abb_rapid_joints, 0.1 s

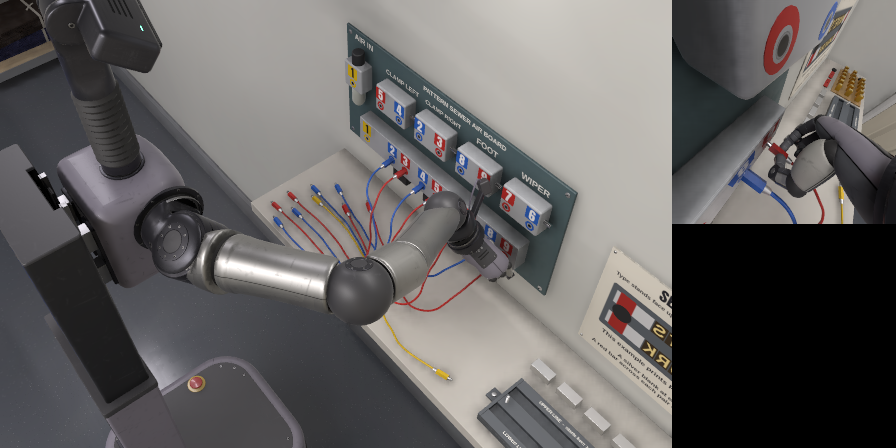R joints 124 65 37 100 64 60 -39, 541 -362 140, 43 25 -87, 7 -97 -24, 0, tips 14 30 89, 15 48 92, 5 38 52, -8 36 47. Torso joints 775. Base. Camera -155 -865 1269, 36 52 -77, 80 -60 -4
MoveAbsJ [123.8,64.8,36.6,100.2,63.9,60.4,-38.5], vmax, fine, tool0;
g_MoveTo 0.5;
Set_thumb [14.0,29.7,89.4];
Set_index [15.4,47.5,91.5];
Set_middle [5.3,38.2,52.2];
Set_ring [-8.3,36.1,47.0];
Set_torso [774.8];
Set_base [0.0,0.0,0.0];

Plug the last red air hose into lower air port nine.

MoveAbsJ [123.6,67.6,38.9,97.2,72.0,54.6,-43.4], vmax, fine, tool0;
g_MoveTo 0.0;
Set_thumb [20.0,56.6,68.4];
Set_index [22.4,21.4,67.5];
Set_middle [5.4,38.2,52.1];
Set_ring [-8.3,36.2,46.5];
Set_base [0.1,0.0,0.0];
